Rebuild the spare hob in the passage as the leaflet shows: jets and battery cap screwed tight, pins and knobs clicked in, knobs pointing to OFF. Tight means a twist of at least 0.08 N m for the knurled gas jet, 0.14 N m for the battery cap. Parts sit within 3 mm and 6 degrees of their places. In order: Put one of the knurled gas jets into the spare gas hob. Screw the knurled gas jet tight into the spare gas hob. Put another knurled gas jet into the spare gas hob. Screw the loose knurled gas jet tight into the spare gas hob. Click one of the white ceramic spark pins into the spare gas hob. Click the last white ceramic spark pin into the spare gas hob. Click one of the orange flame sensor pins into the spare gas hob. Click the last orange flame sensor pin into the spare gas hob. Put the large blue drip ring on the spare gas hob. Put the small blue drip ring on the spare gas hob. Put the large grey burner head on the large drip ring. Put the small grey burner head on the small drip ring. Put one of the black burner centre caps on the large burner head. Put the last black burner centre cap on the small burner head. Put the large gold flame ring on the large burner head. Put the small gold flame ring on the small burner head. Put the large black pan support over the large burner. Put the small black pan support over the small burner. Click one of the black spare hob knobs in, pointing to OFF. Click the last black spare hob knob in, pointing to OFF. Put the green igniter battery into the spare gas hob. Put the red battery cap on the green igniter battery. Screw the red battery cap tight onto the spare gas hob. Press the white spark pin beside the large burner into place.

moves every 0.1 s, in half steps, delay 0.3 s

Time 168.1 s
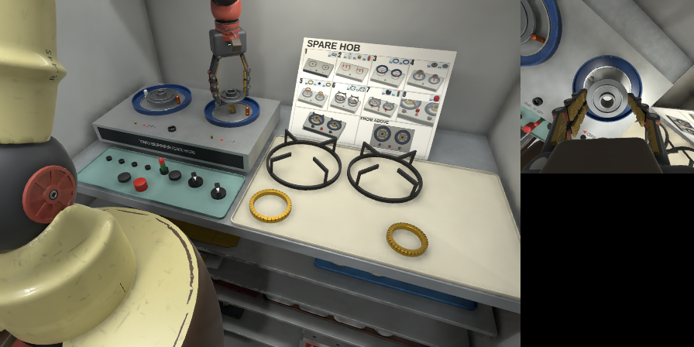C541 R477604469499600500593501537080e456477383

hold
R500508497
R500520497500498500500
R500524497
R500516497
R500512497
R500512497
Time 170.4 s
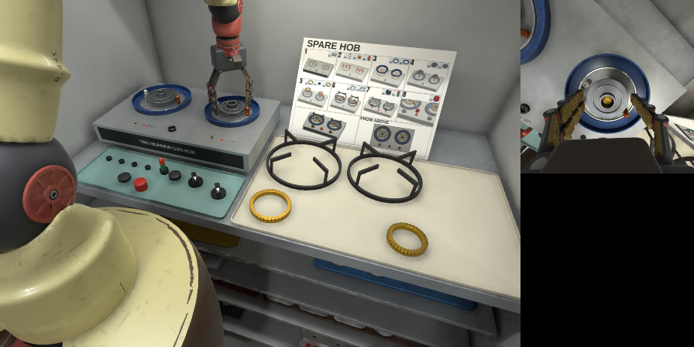C541 R477614469499600500593501538095e456483386

R499466496
R495446489
R487440475500498500460
R467452445500496500460
R447476415500494500460
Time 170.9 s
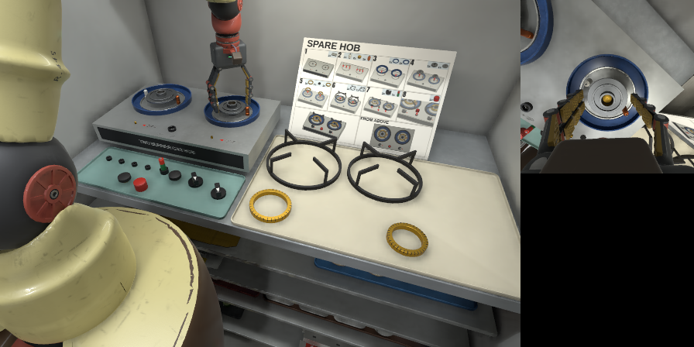C541 R477611469499600500593501538095e456481385

R435494394499492498500
R430502390497492500500
R431514392498492501460
R432522394498492501460
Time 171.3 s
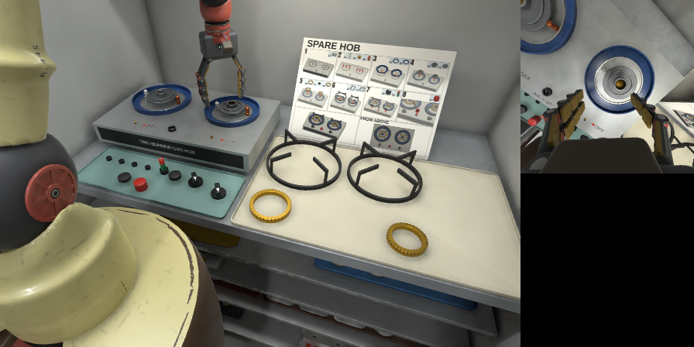C541 R470603458500600501592500540095e451470375

R434526392498492501500
R434528392498494501500
R438536399498494501500
R446544413497494500500
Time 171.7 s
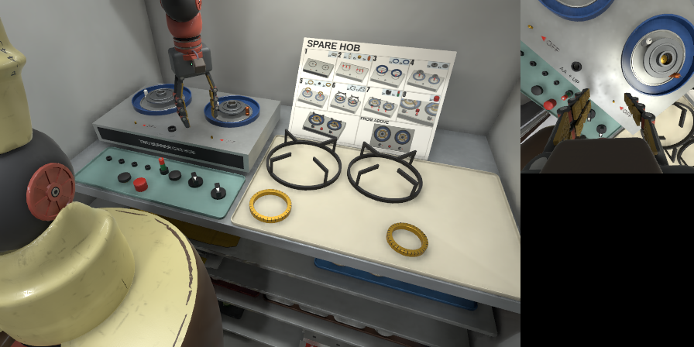C541 R454607433501600501589499546062e442460359

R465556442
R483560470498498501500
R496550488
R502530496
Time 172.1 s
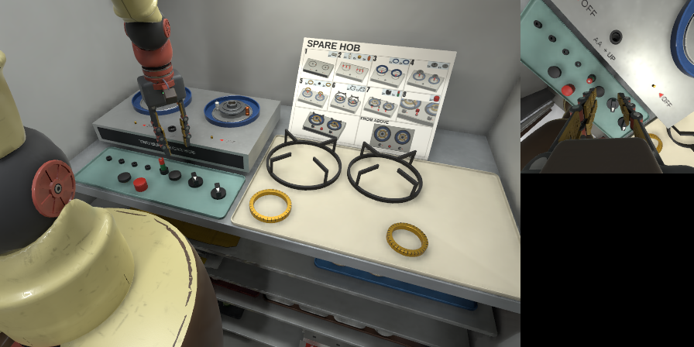C541 R442614415501600501587498550044e438459354

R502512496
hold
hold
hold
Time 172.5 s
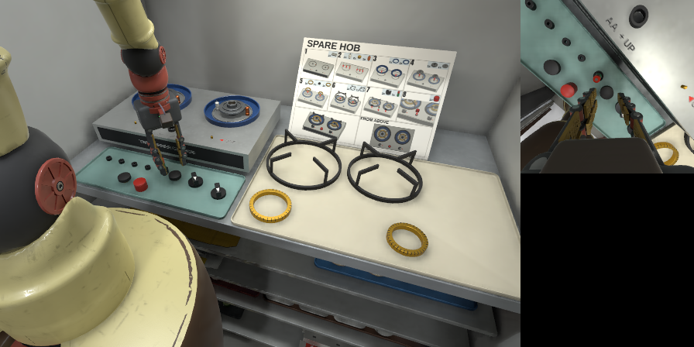C541 R440625412501600500586499551044e437464360

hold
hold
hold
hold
